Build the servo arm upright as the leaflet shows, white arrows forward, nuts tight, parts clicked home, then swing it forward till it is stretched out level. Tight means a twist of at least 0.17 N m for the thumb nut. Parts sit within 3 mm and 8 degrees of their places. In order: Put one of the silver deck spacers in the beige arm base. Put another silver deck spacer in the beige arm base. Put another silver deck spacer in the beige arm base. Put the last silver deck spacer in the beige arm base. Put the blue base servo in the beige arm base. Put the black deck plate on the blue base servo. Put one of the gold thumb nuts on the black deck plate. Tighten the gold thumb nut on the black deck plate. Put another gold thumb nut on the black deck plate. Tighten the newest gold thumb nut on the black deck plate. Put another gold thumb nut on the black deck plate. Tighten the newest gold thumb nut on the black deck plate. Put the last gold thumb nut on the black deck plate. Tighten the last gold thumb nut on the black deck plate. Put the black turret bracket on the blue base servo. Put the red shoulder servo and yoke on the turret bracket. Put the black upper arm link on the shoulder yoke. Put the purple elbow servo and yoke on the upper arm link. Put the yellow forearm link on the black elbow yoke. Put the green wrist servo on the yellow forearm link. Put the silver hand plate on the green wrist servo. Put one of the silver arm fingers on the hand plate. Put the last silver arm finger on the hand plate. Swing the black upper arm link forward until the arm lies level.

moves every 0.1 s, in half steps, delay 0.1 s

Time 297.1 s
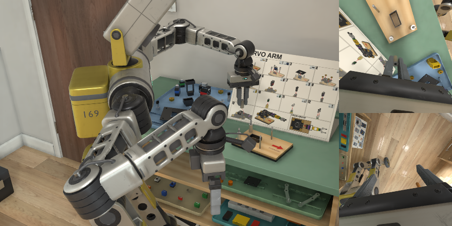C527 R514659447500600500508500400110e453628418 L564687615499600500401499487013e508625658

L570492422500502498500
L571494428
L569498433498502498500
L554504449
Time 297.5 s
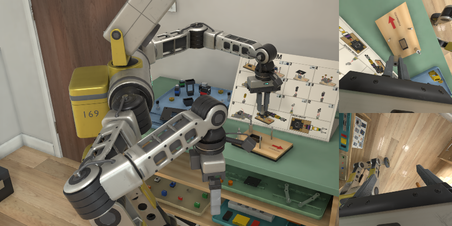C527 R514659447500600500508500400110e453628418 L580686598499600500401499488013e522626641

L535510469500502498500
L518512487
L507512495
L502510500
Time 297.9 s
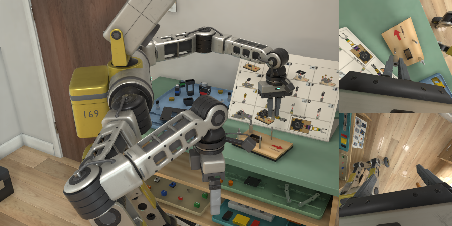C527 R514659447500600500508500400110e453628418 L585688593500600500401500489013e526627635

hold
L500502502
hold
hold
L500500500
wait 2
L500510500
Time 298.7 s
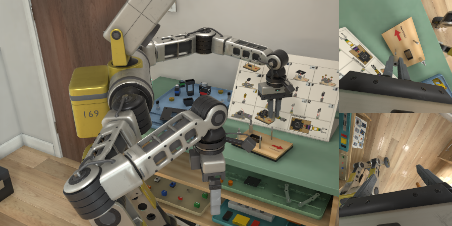C527 R514659447500600500508500400110e453628418 L585689594500600500401500489013e526627635

L500520502
L497526504
L497524504
L500520500
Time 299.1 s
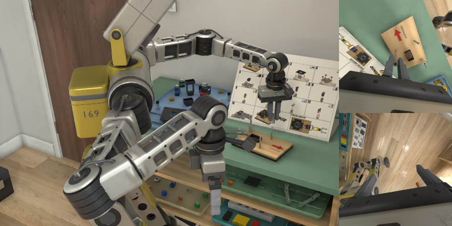C527 R514659447500600500508500400110e453628418 L584693594500600500401500489013e526630635

L500518500
L500516500
L500512500
L500506500
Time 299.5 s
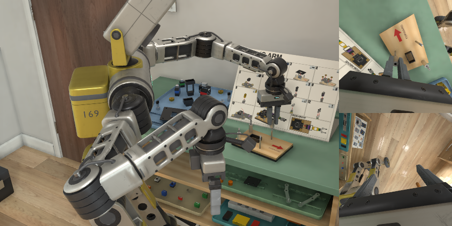C527 R514659447500600500508500400110e453628418 L584697594500600500401500489013e526631635

L500502500
hold
hold
L500510500
L500520500
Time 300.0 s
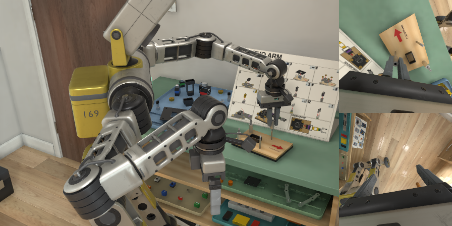C527 R514659447500600500508500400110e453628418 L584698594500600500401500489013e526632635

L500532500
L500538500
L500538500
L500534500
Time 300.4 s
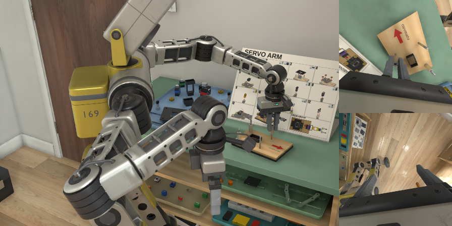C527 R514659447500600500508500400110e453628418 L584705594500600500401500489013e526636633

L500524500
L500514500
L500506500
hold
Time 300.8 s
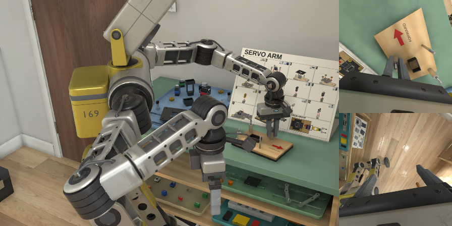C527 R514659447500600500508500400110e453628418 L584710594500600500401500489013e526638633

hold
L500502500500500500515
hold
hold
hold
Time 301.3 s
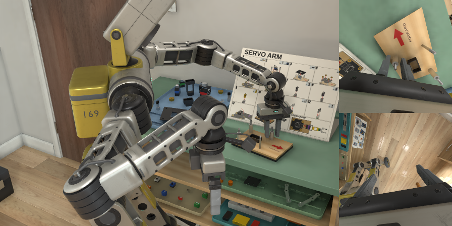C527 R514659447500600500508500400110e453628418 L584710594500600500401500489028e526638633

L500492500
L500478500
L498456502e498470512
Re498494500 L493434505
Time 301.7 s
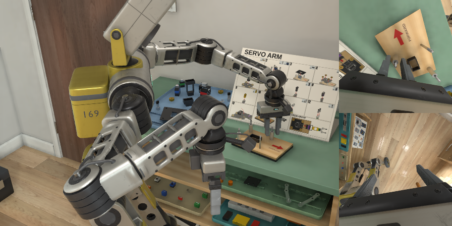C527 R514659447500600500508500400110e453628418 L584705594500600500401500489028e526634634

L480434515502502502500
L459456532504504503500
L440480552506506501500
L427496566506508501500
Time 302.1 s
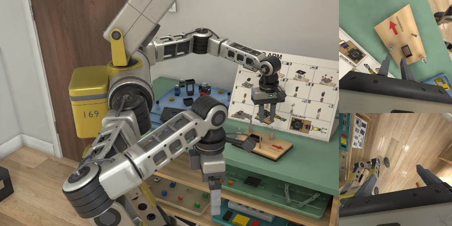C527 R514659447500600500508500400110e453627418 L576695601500600503400500492028e520628644

L423504571506510501503
L422502575508510501500
L426500578510510501500
L429500582510510501500
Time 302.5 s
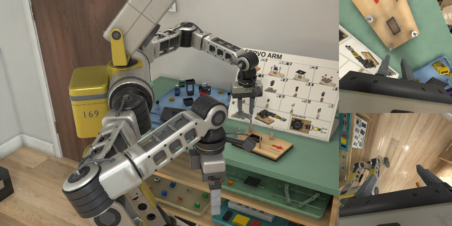C527 R514659447500600500508500400110e453627418 L559695618500600509400500499031e506627660

L433500585508510501500
L438498588508510501500
L442498590508510501500
L446498593508510499500
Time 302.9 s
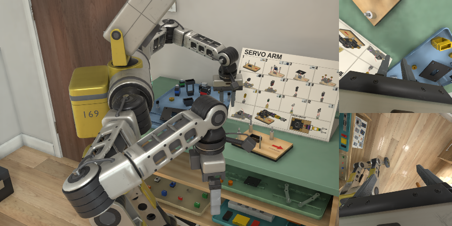C527 R514659447500600500508500400110e453627418 L544695637501599515400500507031e487626671

L451498596510510500500
L457500599510508500500
L461500601510508500500
L466498602508510499500
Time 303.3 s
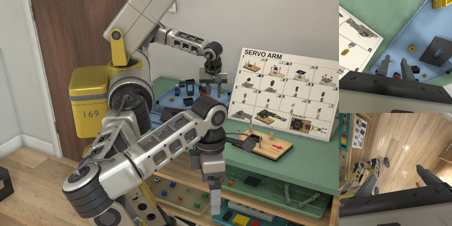C527 R514659447500600500508500400110e453627418 L534694659503598522401500514031e467627676

L472496603508510499500
L476496606510510500500
L482492607510510500500
L486486605508510499500
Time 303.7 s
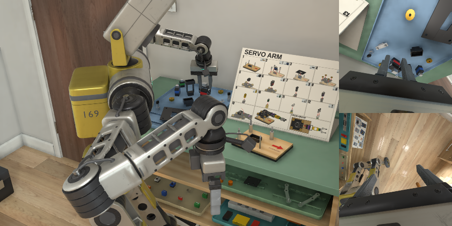C527 R514659447500600500508500400110e453627418 L529693682506596528403500522031e455627676

L490482606509510497500
L494482606509510497500
L498488605509508497500
L503496604509508497500
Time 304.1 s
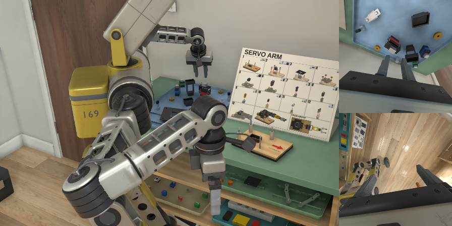C527 R514659447500600500508500400110e453627418 L527690706510594532404500529031e451627676

L505516588506508499500
L505542561504506499500
L503554533
L502550512
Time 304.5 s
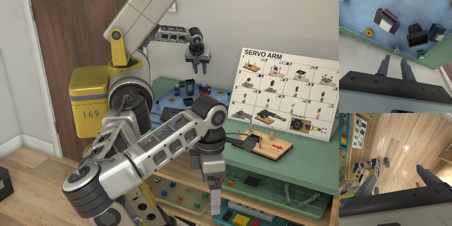C527 R514659447500600500508500400110e453627418 L527696720512593535406500533031e455627676

L502538500
L500522498
L500512498
L500508498
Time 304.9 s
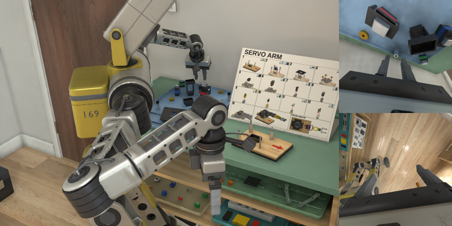C527 R514659447500600500508500400110e453627418 L528703721512593535406500533031e458628676

hold
hold
hold
L500500500502506500500
L498500500502512500500
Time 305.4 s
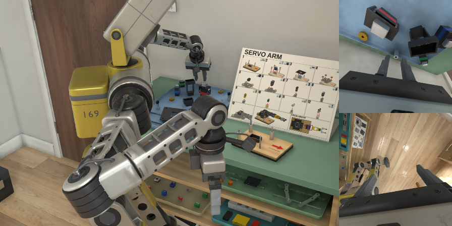C527 R514659447500600500508500400110e453627418 L528703721512593535406500534031e458628676

L496500499500518500500
L496502499500524498500
L497512504500518498500
L501522508500510500500
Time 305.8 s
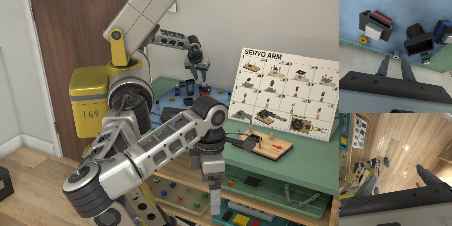C527 R514659447500600500508500400110e453627418 L527704721518592534412500547031e455627676

L506532511
L508536511500502500500
L505528509
L503514507
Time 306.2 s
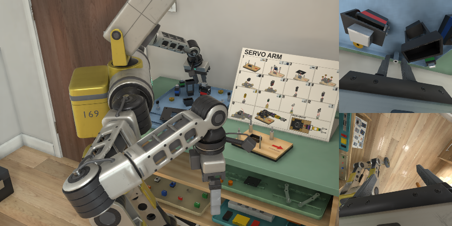C527 R514659447500600500508500400110e453627418 L528710723519593533413500550031e459628676

L501506504
L502504502
L500502500
hold
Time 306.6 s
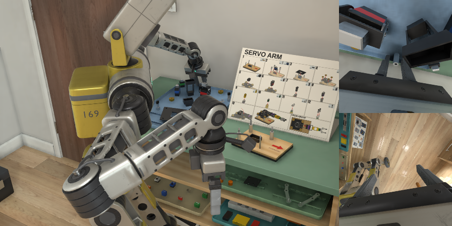C527 R514659447500600500508500400110e453627418 L529712724519592533413500550031e461629676

hold
L500500500500500500469
hold
hold
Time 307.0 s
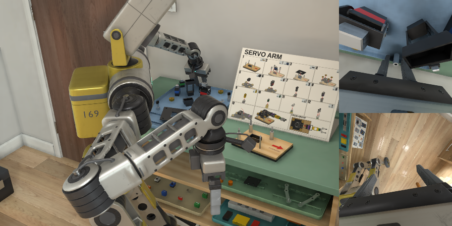C527 R514659447500600500508500400110e453627418 L529712724519592533413500550014e461629676

hold
L500498500
L500486500
L500468498
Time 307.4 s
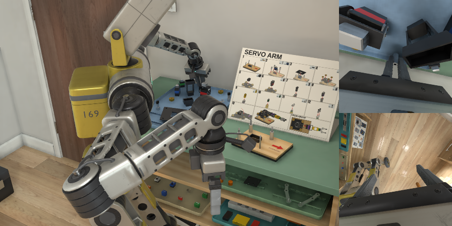C527 R514659447500600500508500400110e453627418 L529711724519592533413500550014e460629676

L502442486
L504422472
L507414455500498500500
L509418437
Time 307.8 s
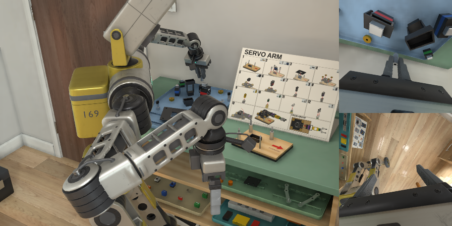C527 R514659447500600500508500400110e453627418 L529695718519592533413500550014e453626676

L511426427
L512436421498498502500
L514456419
L514478419500498500500
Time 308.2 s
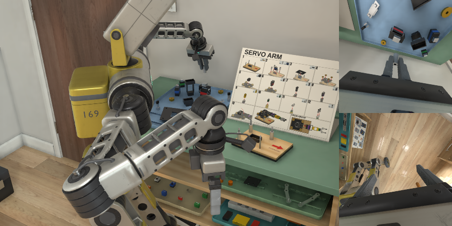C527 R514659447500600500508500400110e453627418 L532681701518593533413500549014e450625676

L517492414500498500500
L520496408
L521498400498498500500
L522498396
